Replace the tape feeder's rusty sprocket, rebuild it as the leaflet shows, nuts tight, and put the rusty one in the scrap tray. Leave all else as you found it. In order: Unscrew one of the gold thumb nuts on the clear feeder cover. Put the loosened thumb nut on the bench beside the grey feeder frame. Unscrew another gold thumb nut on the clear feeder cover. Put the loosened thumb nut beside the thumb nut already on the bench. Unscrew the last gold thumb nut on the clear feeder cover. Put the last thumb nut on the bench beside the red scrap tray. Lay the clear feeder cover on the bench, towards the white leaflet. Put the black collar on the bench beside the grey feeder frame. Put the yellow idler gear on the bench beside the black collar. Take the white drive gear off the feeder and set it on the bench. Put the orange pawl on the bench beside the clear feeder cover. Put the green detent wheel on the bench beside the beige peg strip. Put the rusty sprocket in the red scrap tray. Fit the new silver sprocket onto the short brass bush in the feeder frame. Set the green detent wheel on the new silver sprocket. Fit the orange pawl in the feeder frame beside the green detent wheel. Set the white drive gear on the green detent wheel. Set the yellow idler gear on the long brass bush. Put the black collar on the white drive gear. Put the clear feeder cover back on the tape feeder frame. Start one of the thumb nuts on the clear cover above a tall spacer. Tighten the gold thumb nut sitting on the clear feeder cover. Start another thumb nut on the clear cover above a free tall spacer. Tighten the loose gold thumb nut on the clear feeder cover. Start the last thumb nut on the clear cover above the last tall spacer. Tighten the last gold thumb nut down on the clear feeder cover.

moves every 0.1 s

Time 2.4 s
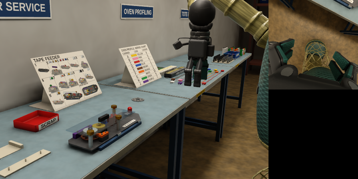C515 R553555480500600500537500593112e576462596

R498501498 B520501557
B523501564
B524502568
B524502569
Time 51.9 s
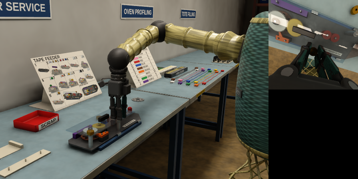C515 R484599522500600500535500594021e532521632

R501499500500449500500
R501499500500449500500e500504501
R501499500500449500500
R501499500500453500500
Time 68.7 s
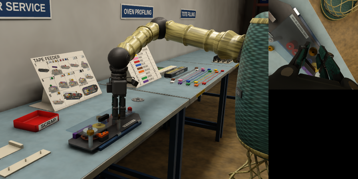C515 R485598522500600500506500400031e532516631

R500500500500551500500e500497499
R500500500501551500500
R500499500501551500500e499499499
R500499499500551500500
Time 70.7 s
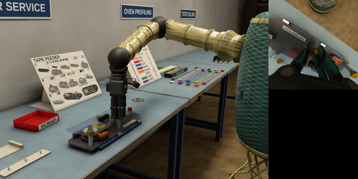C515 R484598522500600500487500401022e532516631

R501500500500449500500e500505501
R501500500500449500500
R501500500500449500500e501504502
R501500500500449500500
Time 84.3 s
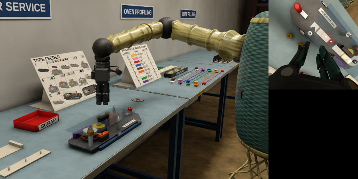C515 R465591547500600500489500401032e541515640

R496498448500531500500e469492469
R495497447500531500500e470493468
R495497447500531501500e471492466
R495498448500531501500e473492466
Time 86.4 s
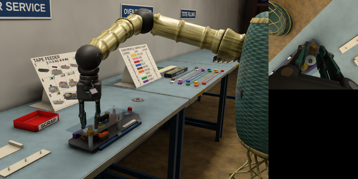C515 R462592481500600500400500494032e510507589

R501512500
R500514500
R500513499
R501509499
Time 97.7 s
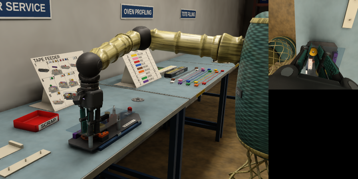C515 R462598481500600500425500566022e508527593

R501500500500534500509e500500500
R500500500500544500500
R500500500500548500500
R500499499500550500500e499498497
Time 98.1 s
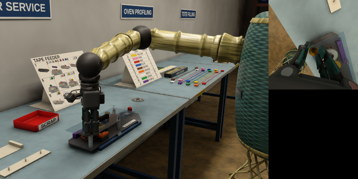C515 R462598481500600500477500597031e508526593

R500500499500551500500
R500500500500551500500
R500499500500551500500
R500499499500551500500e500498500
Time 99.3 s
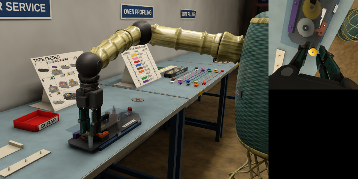C515 R462598481500600500586500450031e508520591

R500500500500551501500
R500500500500550501500e500495498
R501500499500550500500
R500500500500551500500
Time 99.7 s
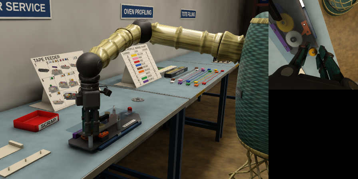C515 R462598481500600500527500404031e508518591

R500499500500551500500
R500499500500551500500e500495498
R500500500500551500500
R500501500500551500500
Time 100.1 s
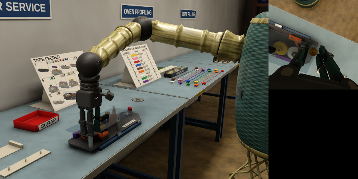C515 R462598481500600500451500413031e508515590

R501500499500550500500
R501499499500550500500e500495498
R500499500500547500500
R500500501500542500500
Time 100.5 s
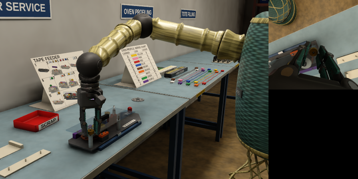C515 R462598481500600500405500469031e509512589

R500500500500528500500
hold
R500499499500502500500
hold
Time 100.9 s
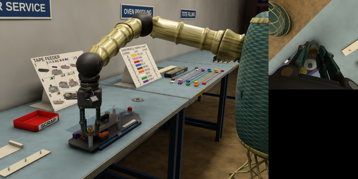C515 R462598481500600500400500494031e509510589

R500500500500499500486
R500500500500488500500
R500500500501472500500
R501500500501460500500e499509502
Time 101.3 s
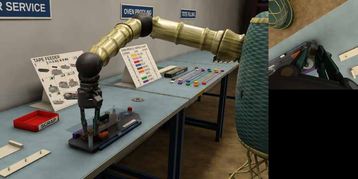C515 R462598481500600500406500466022e509511589

R501500500500453500500
R501500500500450500493
R501500500500449500504
R501500500500449499500e500509504
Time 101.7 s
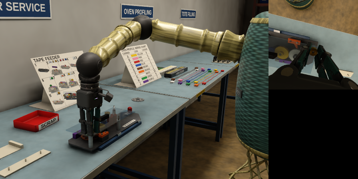C515 R462598481499600500455500411021e508514590

R501500500500449499500
R501500500500449499500
R501500500500449500500e500508503
R501500500500449500500
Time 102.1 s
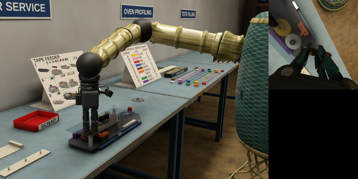C515 R462598481499600500531500405021e508518591

R501500500500449499500
R501500500500450499500e499509501
R501500500500449499500
R501500500500449500500
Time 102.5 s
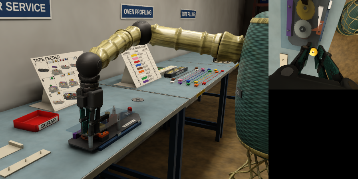C515 R462598481500600500588500453021e508520592

R501500500500449500500
R501500500500449500500e500507502
R501500500500449500500
R501500500500449500500
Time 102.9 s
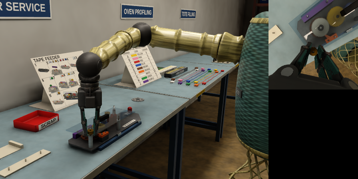C515 R462598481500600499596500529021e508523592

R501500500501449500500e499505499
R501500500501449500500
R501500500500449499500
R501500500500450499500e499506499
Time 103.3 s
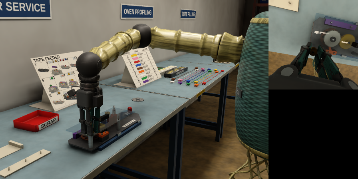C515 R462598481500600500548500588021e508524592

R501500500500449500500
R501500500500449500500
R501500500501449500500e499505499
R501500500501449500500
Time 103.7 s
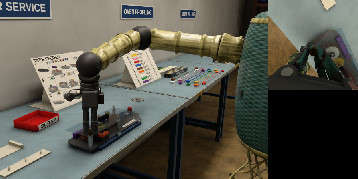C515 R462598481500600500473500596021e508526593

R501500500500452499500
R501501500500457499500
R501501500501467500500
R501501500501484500500
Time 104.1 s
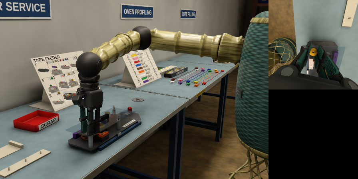C515 R462598481500600500425500567021e508527593

hold
R501501500500500500500
hold
hold
R500500500500500500500
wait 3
R500500500500517500514
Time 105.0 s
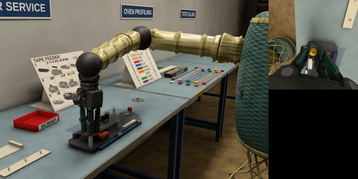C515 R462598481500600500425500566021e508527593

R500500499500534500510
R500500499500543500500
R501500500500548500500e500499500
R501500500500551500500
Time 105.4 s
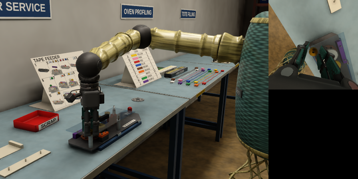C515 R462598481500600500477500597032e508525592

R500500500500551500500
R500500499500551500500
R500499499500551500500e500497499
R500499500500550500500
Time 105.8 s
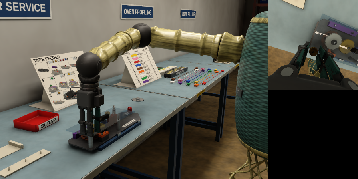C515 R462598481500600500552500586032e508524592

R500500500500551500500
R500500500500551500500
R501500499500550500500e500496499
R500499500500550500500
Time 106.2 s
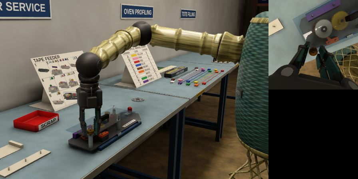C515 R462598481500600500597500525032e508521591

R500500500500551500500e500497499
R500500500500551500500
R500500500500551500500
R500499500500551500500e500494498
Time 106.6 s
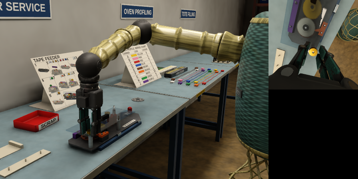C515 R462598481500600500587500450032e508519591

R501500500500551500500
R500500500500551500500
R500499500500551500500e500495498
R500499499501550500500
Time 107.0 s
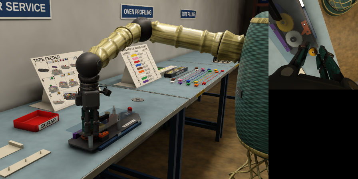C515 R462598481500600500526500404032e508516590

R500500500501551500500
R500500500500551501500e501494500
R501500500500551501500
R501499500500551500500
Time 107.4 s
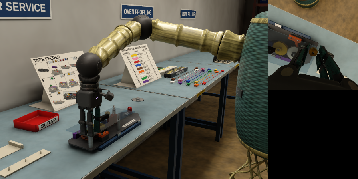C515 R462598481500600500451500413032e508513590

R500499499500551500500
R500500499500550500500e500494497
R500500499500547500500
R500500500500541500500
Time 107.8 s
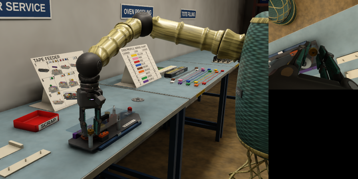C515 R462598481500600500405500470032e509510588

R500499500500527500500
R500499500500511500500
R500500500
hold
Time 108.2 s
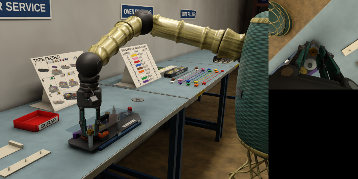C515 R462598481500600500400500494032e509508588

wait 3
R501500500
hold
hold
R500500500500484500486
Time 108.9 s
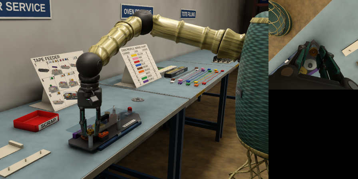C515 R462598481500600500400500490032e509508588

R500500500500467500500
R500500500500457500500e499510503
R501499500500452500492
R501499500500449500500
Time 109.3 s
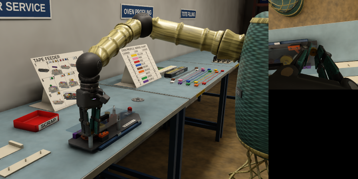C515 R462598481500600500428500430021e509511589

R501499500500449500500e499509502
R501499500500449500504
R501499500500449500500
R501499500500449500500e499508501
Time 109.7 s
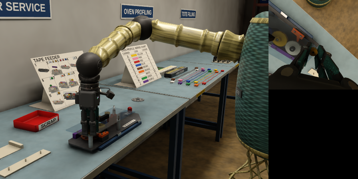C515 R462598481500600500498500400021e508515590

R501499500500449500500
R501499500500449500500
R501499500500449500500e499508501
R501499500500450499500
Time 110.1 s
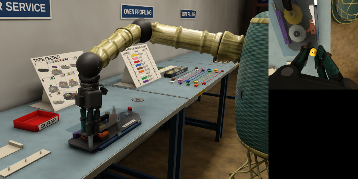C515 R462598481500600500569500427021e508518591

R501499500500450500500
R501499500500449500500e500506502
R501499500500449499500
R501499500500449500500
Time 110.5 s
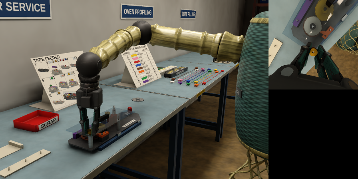C515 R462598481500600499600500496021e508520592

R501499500500449500500e499507500
R501499500501449500500
R501499500500449500500
R501499500500450500500e500505501
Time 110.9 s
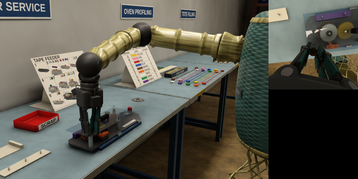C515 R462598481500600499574501567021e508522592

R501499500501449500500
R501499500501449500500
R501499500500449500500e499505499
R501499500500449500500
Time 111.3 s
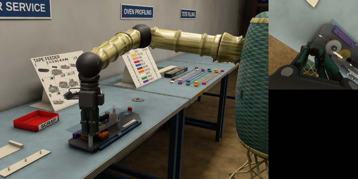C515 R462598481500600500506500600021e508525592

R501499500501449500500
R501499500501449500500e500504501
R501499500500453500500
R501499500500459500500
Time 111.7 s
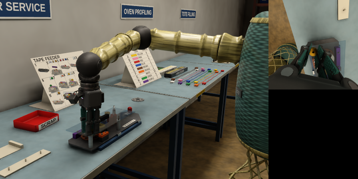C515 R462598481500600499437500578021e508526593

R501499500501473500500
R501499500501489500500
hold
hold
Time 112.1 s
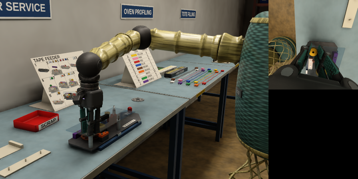C515 R462598481500600500425500566021e508526593

R501499500500516500515
R501499500500533500510e500500500
R501500500501544500500
R500501500501549500500
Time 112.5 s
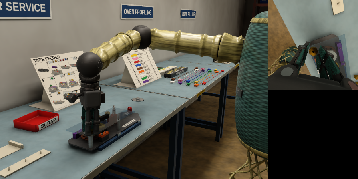C515 R462598481500600500468500595032e508526592

R500500499500550500500
R500499499500551500500e500500500
R500499500500551500500
R500500500500551500500
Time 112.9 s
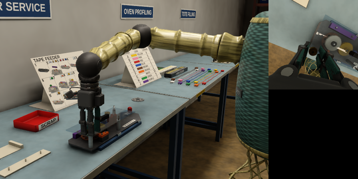C515 R462598481500600500543500590032e508525592

R500499499500551500500
R500499499500550501500
R501500500500550500500e501496501
R501500500500551500500
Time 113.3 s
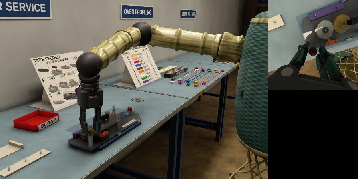C515 R462598481500600500594500534032e508522592

R500500500500551500500
R500499500500551500500e500496499
R500499500500551500500
R500500500500551501500
